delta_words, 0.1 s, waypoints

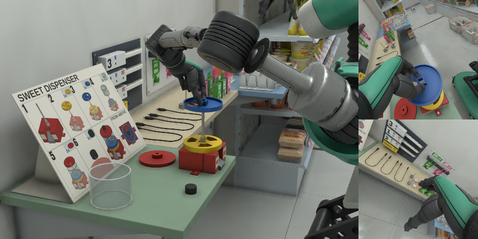R 341 145 1631, 0 100 0, -89 0 45, 96, tips 15 -12 123, 21 106 124, 4 106 125, -13 107 122, -28 104 102. L 60 340 1247, 30 95 -8, -35 3 -93, 7, tips 15 -32 124, 15 -64 125, 7 -45 63, -10 -43 56, -22 -42 51. Base. Camera 539, 0 30 95, 100 1 0

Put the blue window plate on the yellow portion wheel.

R right 0 L left 1 down 24 close 7t502480493i503520492m500500500r500501501l501501501 B500500500
